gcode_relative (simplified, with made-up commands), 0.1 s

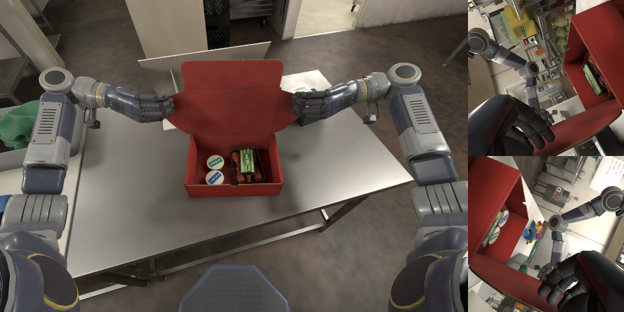R 559 -180 214, 54 78 -31, -82 57 0, 28, tips 15 25 124, 21 68 125, 4 67 125, -12 65 122, -28 70 109. L 549 190 213, 57 -76 -31, 80 60 0, 26, tips 15 -26 124, 21 -66 125, 4 -66 125, -12 -67 122, -27 -69 109. Base. Head 0 55. Camera 106 0 605, 57 0 -82, 0 -100 0

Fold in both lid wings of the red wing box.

T1 G91 G1 X0.0 Y0.0 Z0.0 A0.0 B0.0 C0.0 S20.8
T1 M100 (thumb) 0.0 1.6 0.0
T1 M100 (index) 0.0 -1.3 0.0
T1 M100 (middle) 0.0 -1.4 0.0
T1 M100 (ring) 0.0 -1.9 0.8
T1 M100 (little) 0.0 -1.4 0.0
T2 G91 G1 X0.0 Y0.0 Z0.0 A0.0 B0.0 C0.0 S18.0
T2 M100 (thumb) 0.0 -1.3 0.0
T2 M100 (index) 0.0 1.6 0.0
T2 M100 (middle) 0.0 1.6 0.0
T2 M100 (ring) 0.0 1.6 0.0
T2 M100 (little) 0.0 1.5 0.0
